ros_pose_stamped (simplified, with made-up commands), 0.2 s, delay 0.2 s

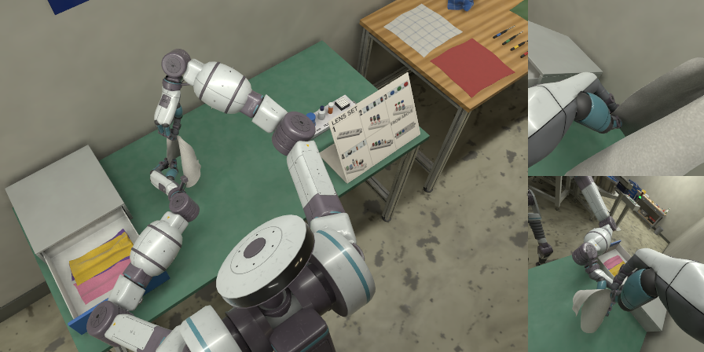R 805 -87 402, 0 -1 -100, -40 92 -1, 0, tips 24 55 150, 30 74 153, 7 56 152. L 843 -44 205, 69 -64 -34, -68 -73 0, 0, tips 20 -48 154, 32 -62 155, 6 -62 155. Base. Camera -260 201 1742, 46 -27 -85, -57 -82 -5
right_pose: {position: {x: 0.8046, y: -0.0866, z: 0.4018}, orientation: {x: 0.204, y: -0.979, z: 0.003, w: 0.001}}
right_gripper: {position: 0.0000}
right_thumb: {thumb_x: 0.0239, thumb_y: 0.0553, thumb_z: 0.1498}
right_index: {index_x: 0.0299, index_y: 0.0737, index_z: 0.1529}
right_middle: {middle_x: 0.0067, middle_y: 0.0556, middle_z: 0.1519}
left_pose: {position: {x: 0.8430, y: -0.0438, z: 0.2049}, orientation: {x: 0.760, y: -0.300, z: 0.537, w: 0.210}}
left_gripper: {position: 0.0000}
left_thumb: {thumb_x: 0.0200, thumb_y: -0.0478, thumb_z: 0.1542}
left_index: {index_x: 0.0316, index_y: -0.0622, index_z: 0.1548}
left_middle: {middle_x: 0.0061, middle_y: -0.0617, middle_z: 0.1549}
base: {forward: 0.0000, left: 0.0000, turn_left: 0.000}

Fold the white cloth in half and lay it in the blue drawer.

right_pose: {position: {x: 0.8045, y: -0.0866, z: 0.4020}, orientation: {x: 0.204, y: -0.979, z: 0.003, w: 0.001}}
right_thumb: {thumb_x: 0.0234, thumb_y: 0.0606, thumb_z: 0.1478}
right_index: {index_x: 0.0296, index_y: 0.0681, index_z: 0.1510}
right_middle: {middle_x: 0.0068, middle_y: 0.0544, middle_z: 0.1512}
left_pose: {position: {x: 0.8428, y: -0.0438, z: 0.2046}, orientation: {x: 0.760, y: -0.300, z: 0.537, w: 0.210}}
left_gripper: {position: 0.0001}
left_thumb: {thumb_x: 0.0236, thumb_y: -0.0715, thumb_z: 0.1457}
left_index: {index_x: 0.0291, index_y: -0.0474, index_z: 0.1485}
left_middle: {middle_x: 0.0067, middle_y: -0.0556, middle_z: 0.1519}
base: {forward: 0.0000, left: -0.0002, turn_left: 0.000}
